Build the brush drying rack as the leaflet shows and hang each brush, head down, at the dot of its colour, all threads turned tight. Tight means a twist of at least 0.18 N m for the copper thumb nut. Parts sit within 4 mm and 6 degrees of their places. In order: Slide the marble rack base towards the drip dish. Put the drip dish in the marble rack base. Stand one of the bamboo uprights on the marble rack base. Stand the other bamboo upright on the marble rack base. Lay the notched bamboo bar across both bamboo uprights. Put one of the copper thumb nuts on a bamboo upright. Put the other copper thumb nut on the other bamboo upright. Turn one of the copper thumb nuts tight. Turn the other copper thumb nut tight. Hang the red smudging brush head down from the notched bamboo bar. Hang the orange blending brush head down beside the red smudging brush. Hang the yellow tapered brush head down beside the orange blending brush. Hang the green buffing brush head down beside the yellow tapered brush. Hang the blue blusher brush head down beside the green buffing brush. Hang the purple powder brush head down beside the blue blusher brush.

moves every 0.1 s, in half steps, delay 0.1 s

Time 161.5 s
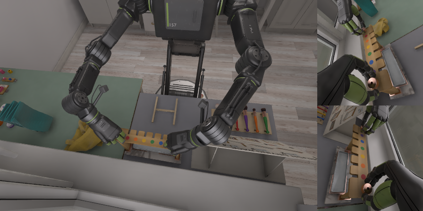C560 R444663307500600500577500436022t515526624i524563626m506564625r490540566l479539560e422632394 L505665295500600500599500510033t515479624i525431625m507431625r490458557l478458552e577617353

R503498504498552500500t501512498m500496499l501500497 L503496506498430502500r500501504l500501504e559482501
R501498504498562500500t501510497i499497498m500495498r500500497 L501496504498426502500
R503496504500570500500i500496499r500500497l501501497 L503498504500424502500t500498500i500501500r500500502l501502504
R502496502500574498500m500494498r500500497 L503500504502426500500
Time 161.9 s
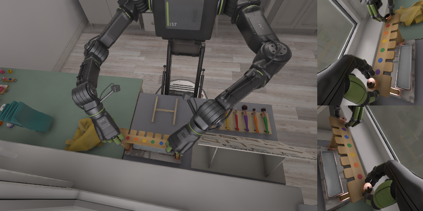C560 R444664308500600499547500412020t515529624i523565625m506564625r490540563l479539557e417635399 L505665295500600499584501554035t515478625i524429626m507429625r490459561l478460556e586614353

R504496501500576498500t502510498r500500497l500500498 L502498502500424500500r500500502l501501503e490488498
R504496501500580500500t502511497i499495498m500493497r500500497l500500498e509502491 L502496502500418500500r500500502
R502496502500584500500t502513497m500492497l500500498 L502496502500414500500m499500500r500500502
R502496500500588500500r500501497l500501498 L502494500498412500500r500500502
